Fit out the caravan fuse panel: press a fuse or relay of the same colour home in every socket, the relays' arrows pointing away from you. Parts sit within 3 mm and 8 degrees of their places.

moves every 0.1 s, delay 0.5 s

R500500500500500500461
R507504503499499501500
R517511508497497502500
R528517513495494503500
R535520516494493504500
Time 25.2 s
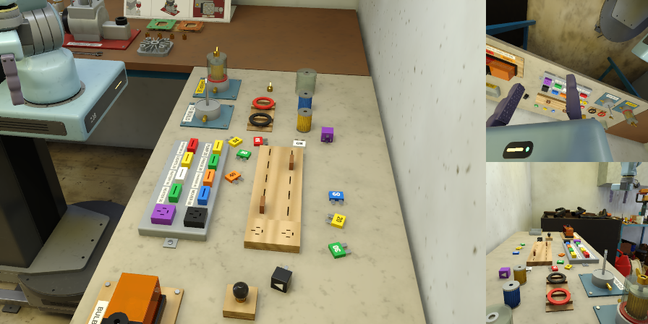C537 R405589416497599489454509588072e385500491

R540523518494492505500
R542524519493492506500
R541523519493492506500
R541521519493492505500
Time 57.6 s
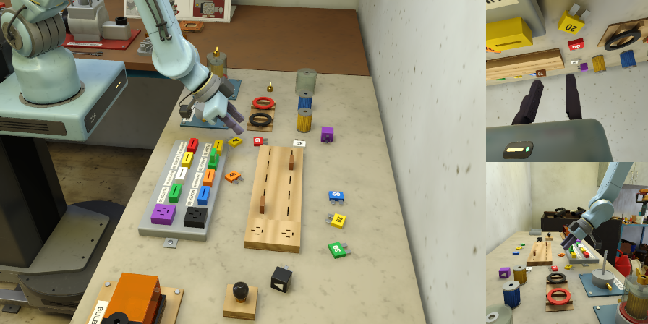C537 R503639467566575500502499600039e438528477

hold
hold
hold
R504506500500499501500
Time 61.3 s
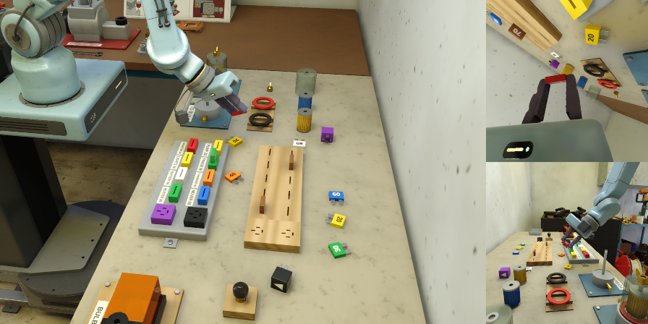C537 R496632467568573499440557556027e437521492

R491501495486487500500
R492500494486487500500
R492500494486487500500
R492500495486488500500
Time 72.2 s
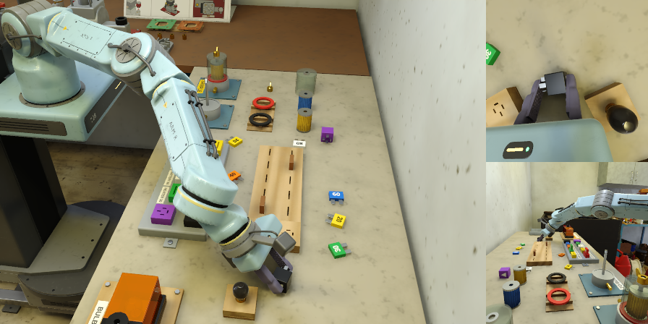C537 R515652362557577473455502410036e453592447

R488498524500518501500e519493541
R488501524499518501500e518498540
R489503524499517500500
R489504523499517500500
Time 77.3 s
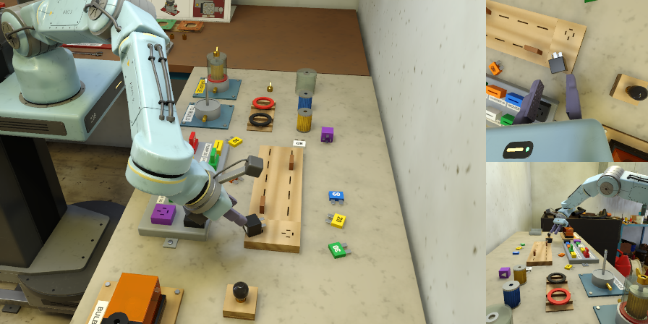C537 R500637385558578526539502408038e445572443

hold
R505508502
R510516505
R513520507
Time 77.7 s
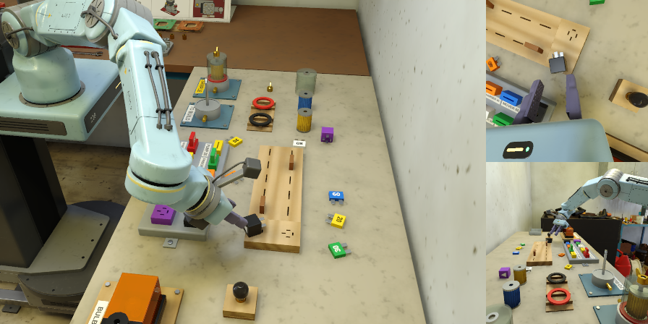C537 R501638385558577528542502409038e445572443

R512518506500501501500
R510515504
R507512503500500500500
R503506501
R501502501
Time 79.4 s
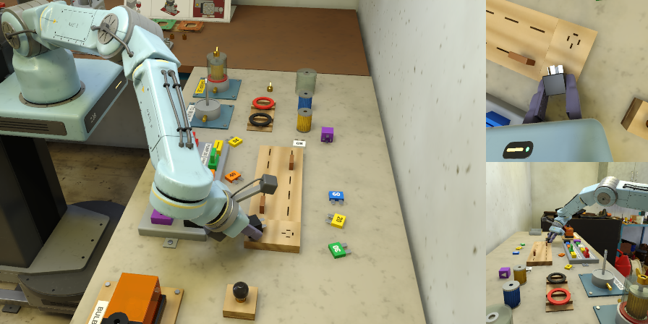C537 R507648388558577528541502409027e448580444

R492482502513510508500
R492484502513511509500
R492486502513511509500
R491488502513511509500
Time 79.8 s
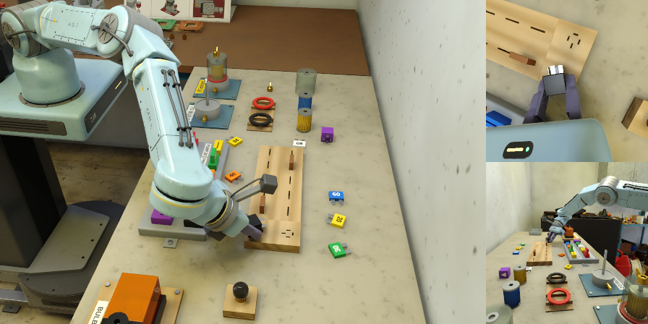C537 R506645388557577528538506408026e448577444

R491491502513511509500
R492493503512511509500
R491496503512511510500
R491497503512510510500
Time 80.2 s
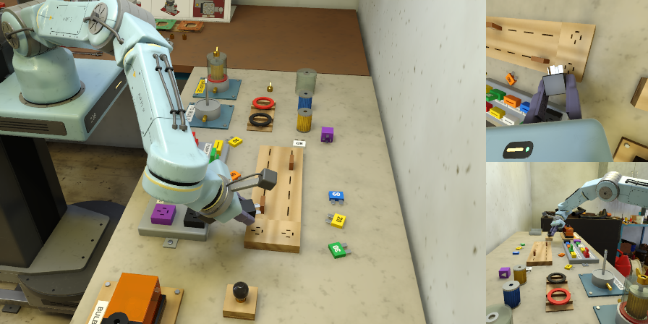C537 R503638389552578534522526406026e445574442

R491498503512510510500
R491499503511511510500
R491500504511511511500
R491501504511511511500
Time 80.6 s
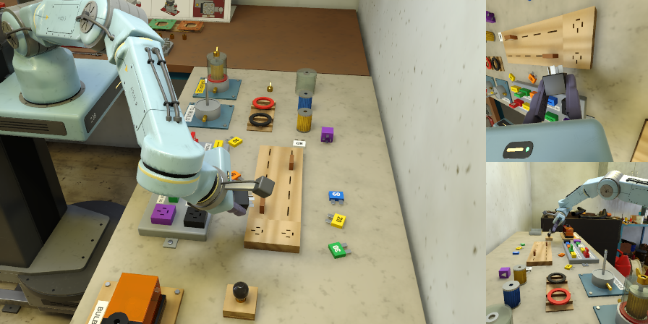C537 R499634390546579541501545411026e442572440

R491501503511511511500
R491500503511511512500
R491500504510511512500
R491500504510511512500
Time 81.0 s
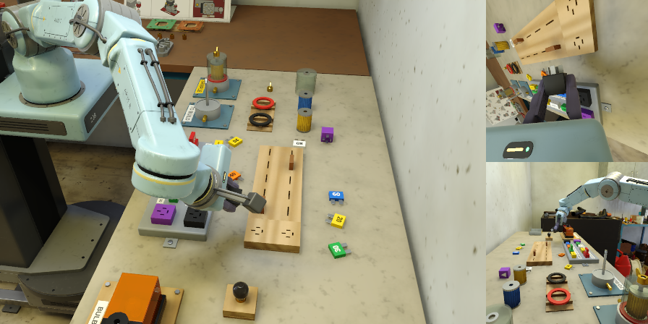C537 R495633391541578547480558421026e440573438

R491500504510511512500
R491500503510510512500
R491500504510510513500
R491500504509511513500
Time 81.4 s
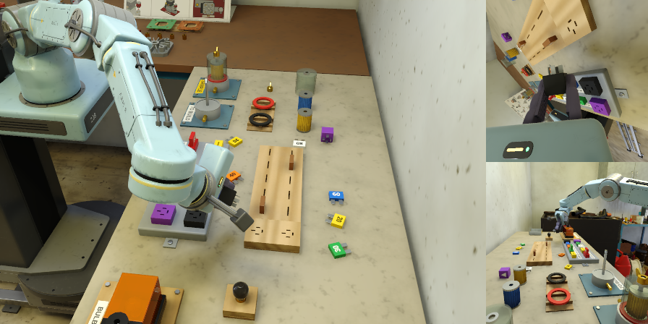C537 R491634392535577553456564436026e438574436

R492499504509511514500
R492499504509510514500
R491501504509510514500
R492501504508510513500
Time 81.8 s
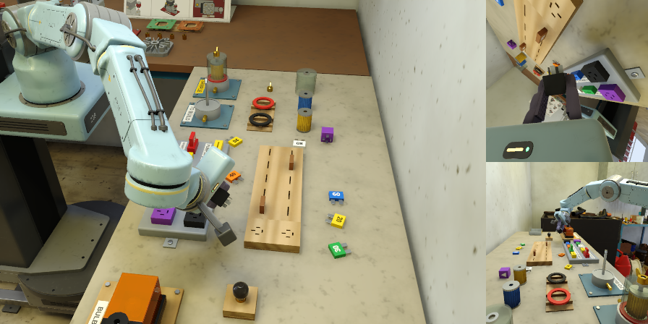C537 R487633394529575559436561454026e436575434

R492502504508510514500
R492503503508510514500
R492503503508510514500
R492504504508509515500
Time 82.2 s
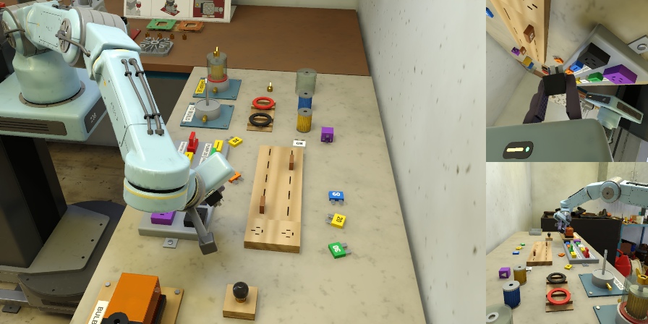C537 R484633395524573564420552471026e435576433

R493506504507509515500
R493506504507509515500
R493505503506509514500
R494505502505507512500
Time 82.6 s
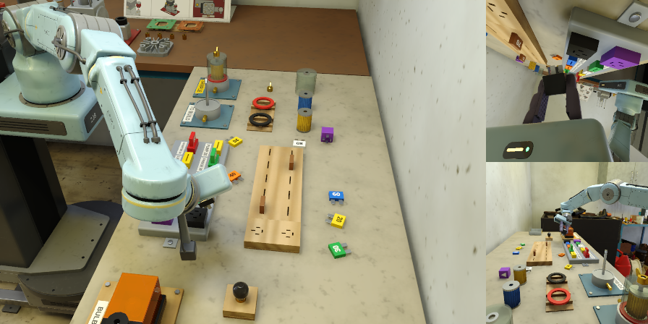C537 R480634397518569570406533491026e433578430

R496504502504505509500
R498503501
hold
R500500500500500500500
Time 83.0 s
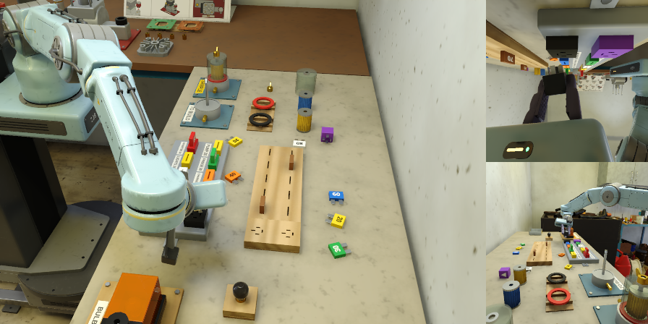C537 R476637399512565575401511507026e432581429

hold
hold
R501501501
R501503501501501500500
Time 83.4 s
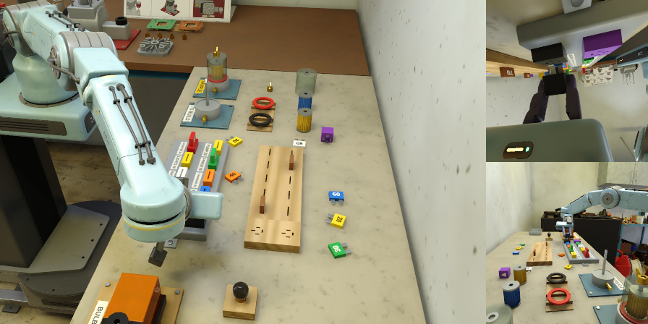C537 R475638399510563577401500513026e431583428

R501506500
R500509500
R500507500
hold
hold
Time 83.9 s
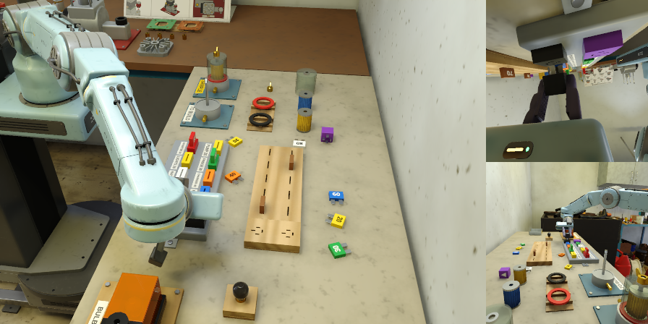C537 R475639399510563577401500513026e431584428

R500508500
R500513501
R500517501
R500520502
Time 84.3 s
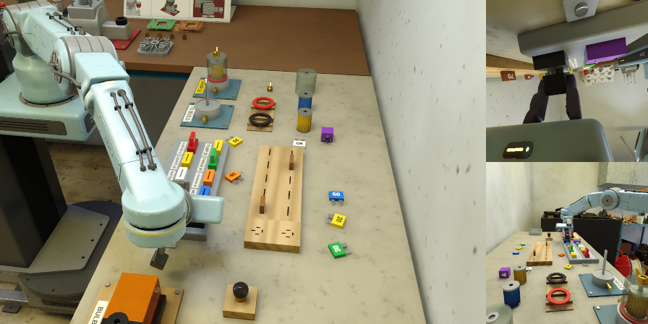C537 R476641400511562577401501514026e431585428

R500520502500500503500
R500516502
R500507501
R499499499
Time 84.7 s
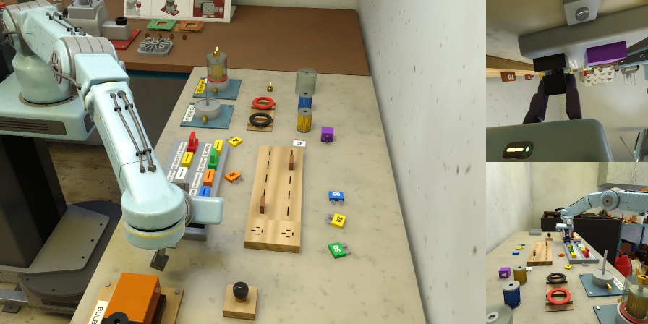C537 R476641400512563577401502514026e431586427

R499497499
hold
hold
R498497499500500500511
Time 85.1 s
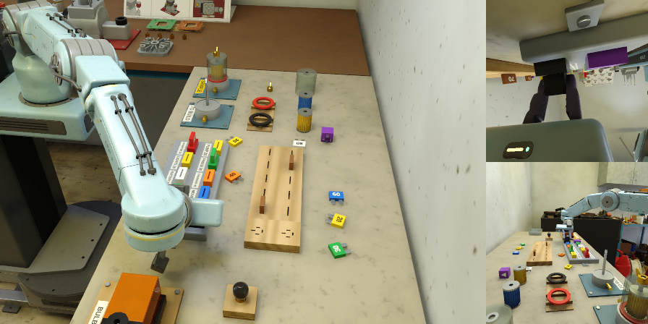C537 R476642400512562577401501514027e431587427

hold
hold
hold
R500501501
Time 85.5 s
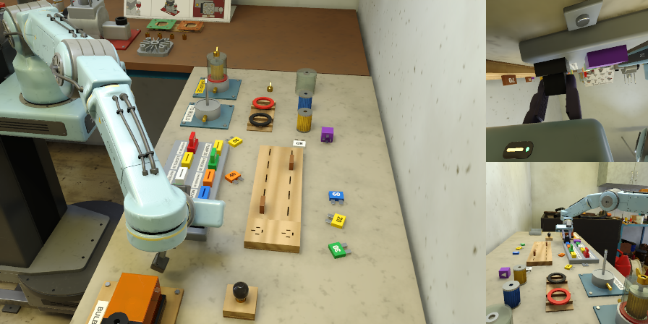C537 R476642400510563577401499514027e432586428

hold
hold
hold
R499488500
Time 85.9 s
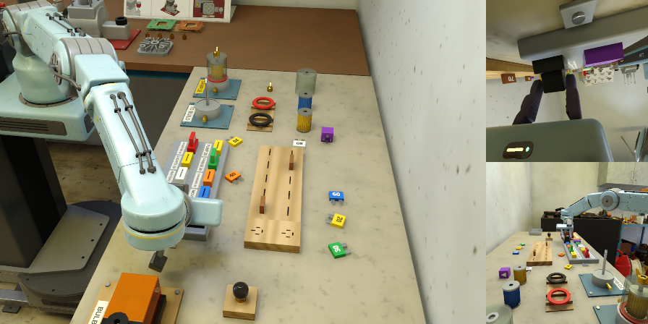C537 R475642399510563577401499514038e431586427

R500476502499500500500
R508476511497500500500
R519482521496500501500
R527490530494500502500
R530496534493500501500
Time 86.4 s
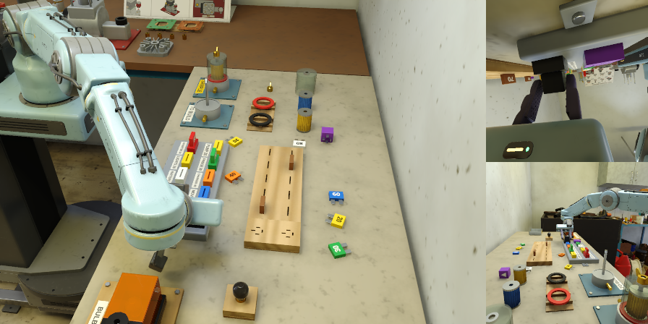C537 R475641399510562577401499514038e431584428

R534499537492500501500
R534500536492500501500
R533499535492500501500
R533499536493500501500
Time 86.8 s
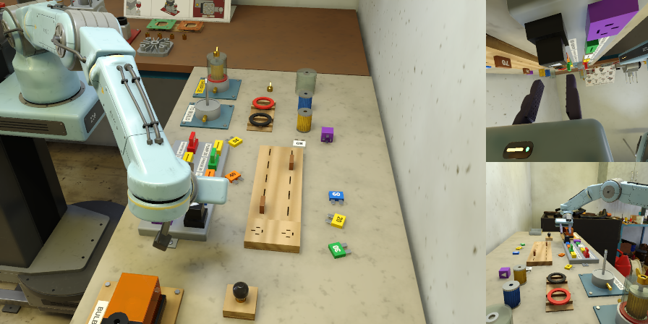C537 R480632406510566574401499514038e438571437

R532500536493500501500e522492538
R533501536493501501500
R533503536492501501500
R533506536492500501500
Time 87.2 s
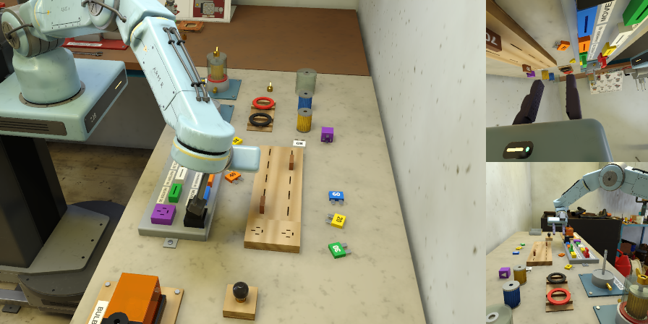C537 R494632422509574566401499514038e450562454

R533511536493500501500
R531515534494500501500
R529520532494500501500
R527523530494501501500
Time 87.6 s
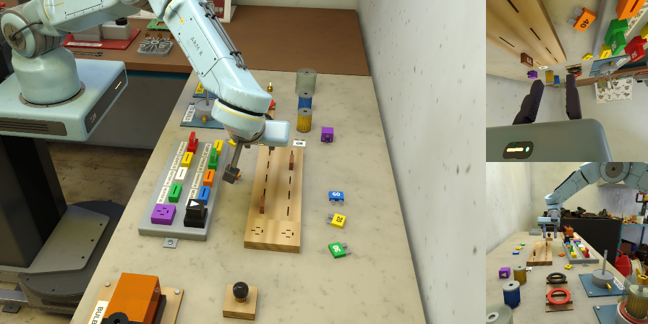C537 R508632438508581558401499515038e458559470

R521522523495501501500
R515517516496500500500
R508510508
hold
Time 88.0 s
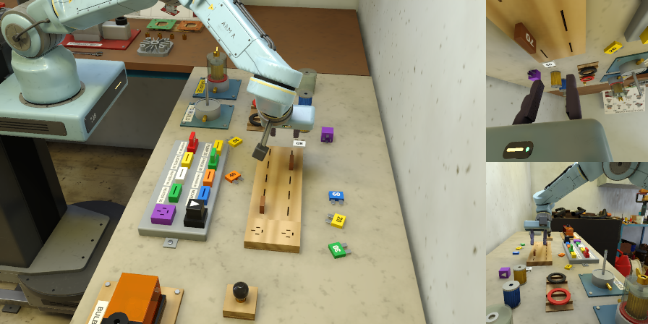C537 R521637454507587549401499515038e465563483

hold
hold
hold
R499508503
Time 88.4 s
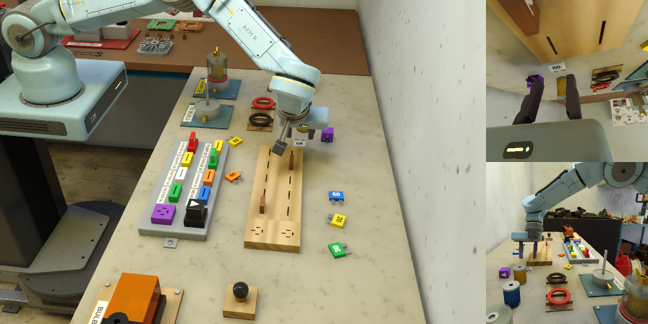C537 R529646463506590543401499516038e469569489

R499516506
R500519506
R501514504
R500509503
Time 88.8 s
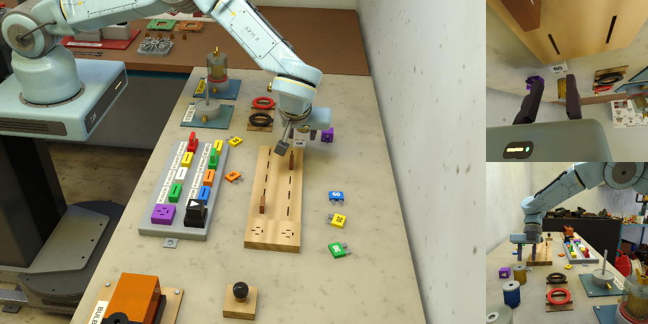C537 R530646463507590543401500516038e469569489

R500503502
hold
R500500500500500500462
hold
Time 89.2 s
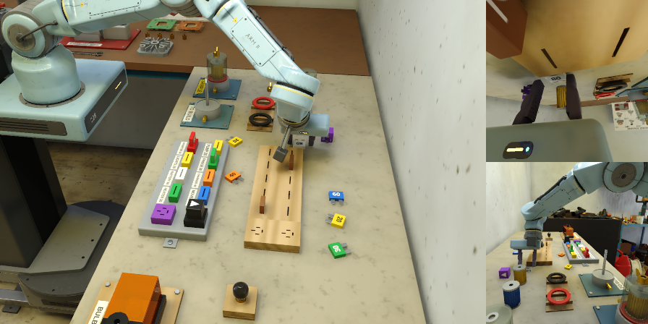C537 R529653465507590543401500516038e470572491

hold
hold
hold
hold
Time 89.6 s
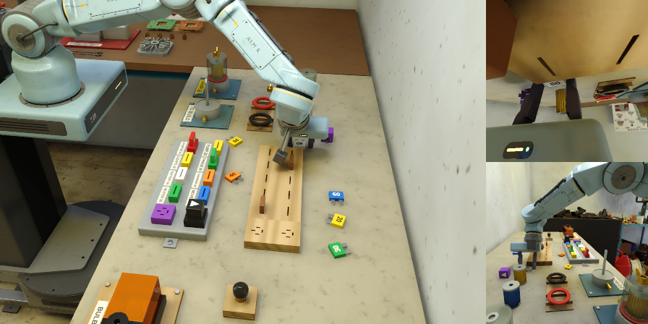C537 R529653466507590543401500516036e470572491

hold
hold
R496488497498498497500
R490476494497495493500
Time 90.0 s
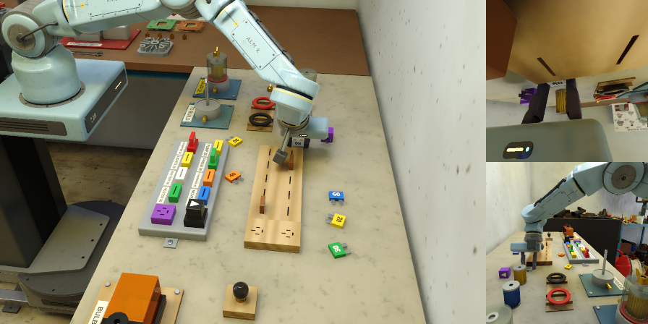C537 R529653466506590543401500516028e470572491

R484469491495492490500
R482472488493490488500
R481474488492489487500e489469513
R480477487492489487500e489473512
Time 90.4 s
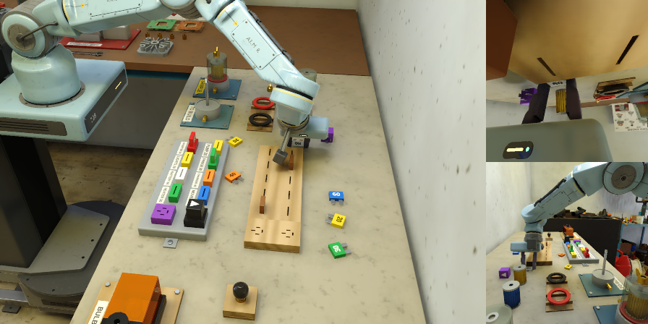C537 R529652465507590542401501515027e470570492

R481483488492490487500
R481487487491489487500
R481491488491489487500
R481493487490489488500
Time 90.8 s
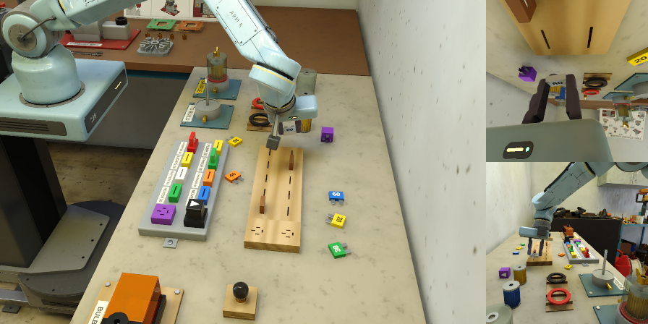C537 R521639460519591536402520500027e465555497

R481496487490490488500
R481498487490490488500
R481500487489489489500
R481501488488489489500
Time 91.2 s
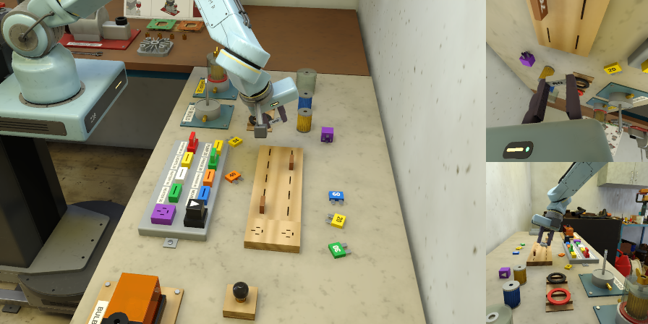C537 R513633455533590529410539481027e460546500

R482501488488490489500
R481500487488490489500
R481500487488490489500e498498495
R481501487487491490500
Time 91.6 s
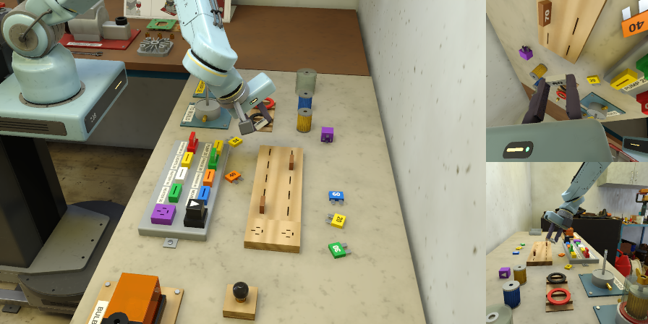C537 R505632449545587521422550462027e456541499

R482501488486491490500
R482500488486491490500
R482500488486491490500
R482501488486491491500
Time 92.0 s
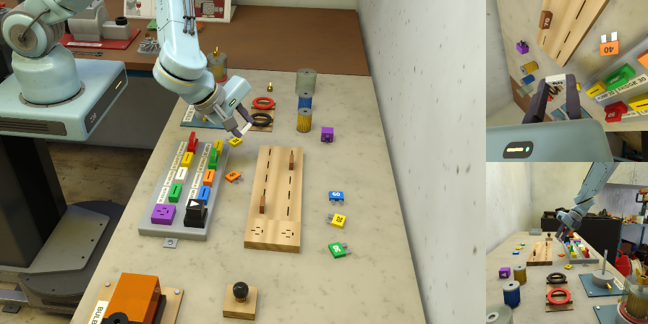C537 R497632444558581514439554442027e454538497

R482502488486492491500
R482502488486493491500
R481503488485493491500
R481504489484493491500
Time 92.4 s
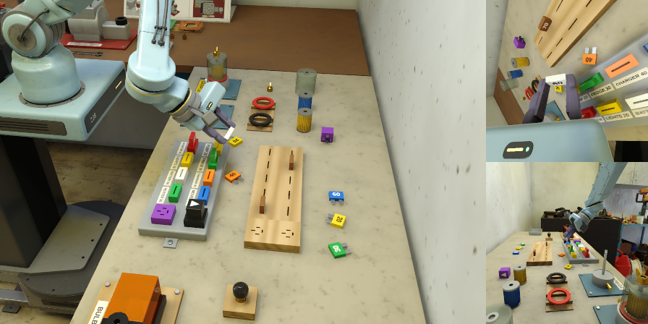C537 R489632438569572506456548424027e454538493

R482506489484493492500
R481507489484494492500
R481507489484495492500
R482507489485495492500
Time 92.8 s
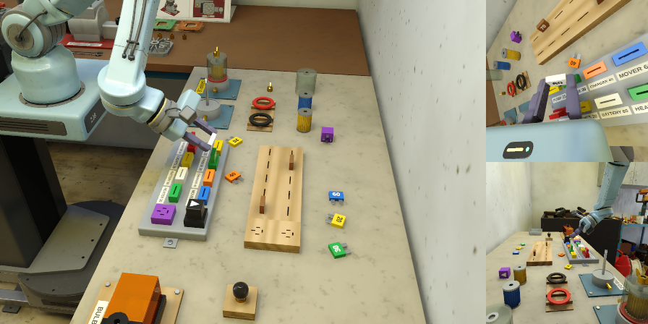C537 R481633433578562500471535411027e454541486

R485506491487496494500
R489505494490497496500
R494503497
R498502499499500499500
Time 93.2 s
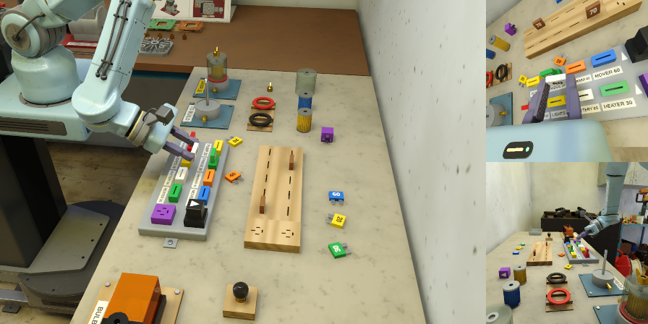C537 R473636428586551493483516403027e453546475

R500500500
hold
hold
R501502501499499500500
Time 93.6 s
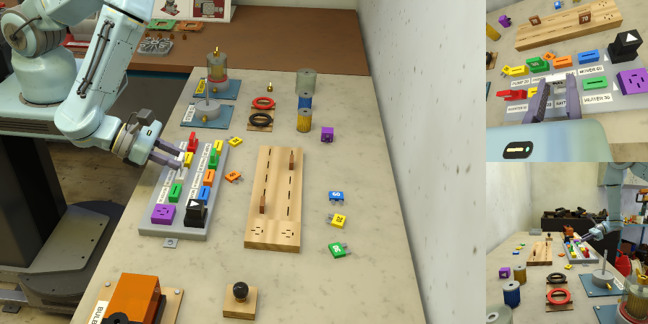C537 R469638424590543490488502401027e452550467

R502505501
R501508501
R500509500
R500506500
hold
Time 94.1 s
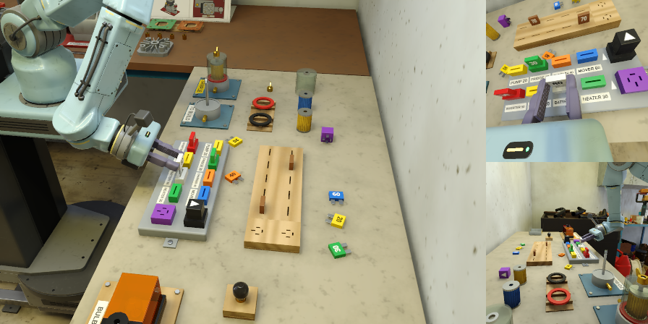C537 R469638424590543490488502401027e452550467

hold
R501507500
R501512500
R502514500e506513498
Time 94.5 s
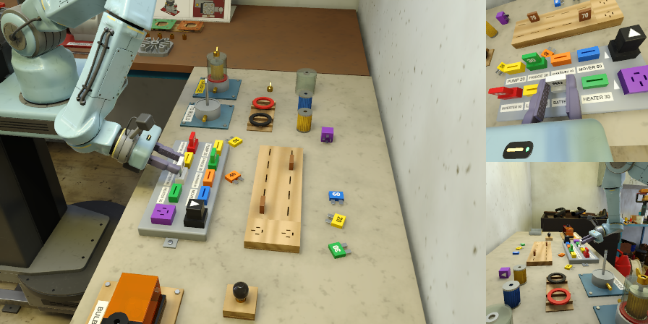C537 R469640425590542490489501401027e452552465

R503514500
R503512500
R503511500
R502506501
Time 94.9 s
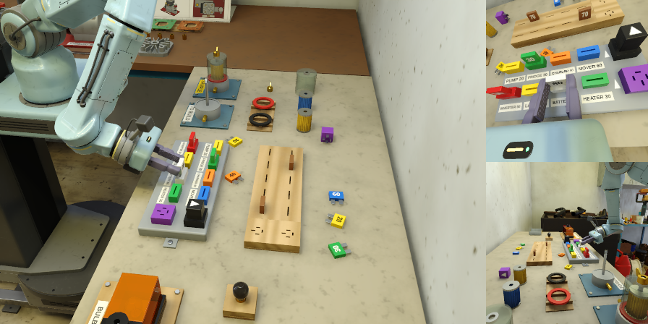C537 R469641425590542490489502401027e452554464

R501500501
R501499501
hold
hold
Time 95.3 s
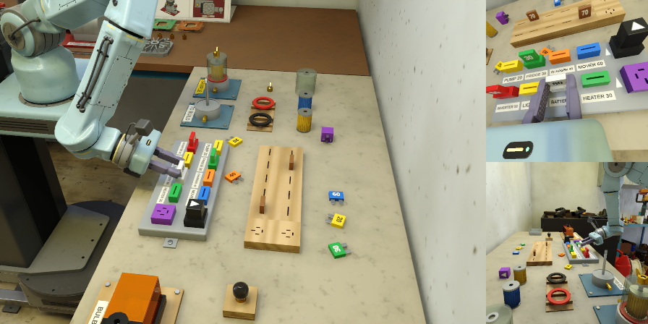C537 R469642425591540490489502401027e453555464

R500499499500500500511
R500499497
hold
hold
